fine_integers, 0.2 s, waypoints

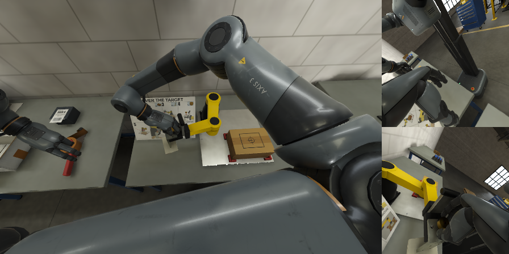R 428 11 328, 1 -12 -99, -48 -87 10, 29, tips 17 24 124, 26 69 125, 6 69 124, -13 40 64. L 397 423 353, -2 -1 -100, 51 86 -2, 77, tips 17 0 124, 28 -93 125, 6 -93 125, -13 -41 66. Base. Head -13 58. Camera 117 -14 826, 52 -12 -85, -22 -98 0
42809,1122,32807,29314,-7432,600,2856,1651,2378,12392,2553,6898,12456,560,6869,12441,-1316,4022,6375,39656,42276,35276,-8236,-30166,263,7709,1700,28,12361,2781,-9323,12478,560,-9339,12455,-1315,-4070,6629,0,0,0,-2206,10139

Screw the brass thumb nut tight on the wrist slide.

42905,1084,32827,29570,-5992,554,2837,1568,2380,12393,2550,6971,12452,560,6796,12469,-1319,4030,6479,39612,42216,35287,-8390,-30103,221,7684,1694,-4,12364,2822,-9396,12473,560,-9379,12455,-1338,-4084,6576,3,1,3,-2138,10112
